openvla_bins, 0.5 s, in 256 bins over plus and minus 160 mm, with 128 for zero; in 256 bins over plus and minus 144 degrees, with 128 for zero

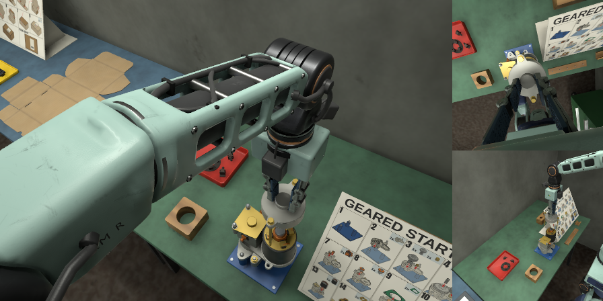R 105 82 592, 10 61 79, 82 41 -41, 31. Base. Camera 1719, -10 -61 -79

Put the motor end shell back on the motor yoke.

131 169 175 128 128 128 40 128 128 128
